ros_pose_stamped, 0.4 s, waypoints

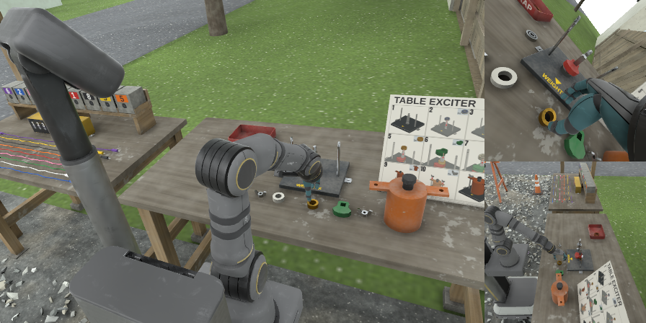R 452 -53 875, 1 0 -100, 100 -1 1, 47, tips 13 10 105, 20 69 105, 5 70 105. Base. Camera -334 -270 1532, 73 41 -54, 41 -90 -13
pose: {position: {x: 0.4523, y: -0.0532, z: 0.8751}, orientation: {x: 0.711, y: 0.704, z: 0.003, w: 0.002}}
gripper: {position: 0.0474}
thumb: {thumb_x: 0.0129, thumb_y: 0.0095, thumb_z: 0.1046}
index: {index_x: 0.0201, index_y: 0.0695, index_z: 0.1054}
middle: {middle_x: 0.0053, middle_y: 0.0696, middle_z: 0.1049}
base: {forward: 0.0000, left: 0.0000, turn_left: 0.000}

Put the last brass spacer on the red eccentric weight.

pose: {position: {x: 0.4496, y: -0.0557, z: 0.8332}, orientation: {x: 0.711, y: 0.704, z: -0.001, w: -0.002}}
gripper: {position: 0.0477}
thumb: {thumb_x: 0.0130, thumb_y: 0.0092, thumb_z: 0.1046}
index: {index_x: 0.0196, index_y: 0.0697, index_z: 0.1054}
middle: {middle_x: 0.0053, middle_y: 0.0697, middle_z: 0.1049}
base: {forward: 0.0001, left: 0.0000, turn_left: 0.000}
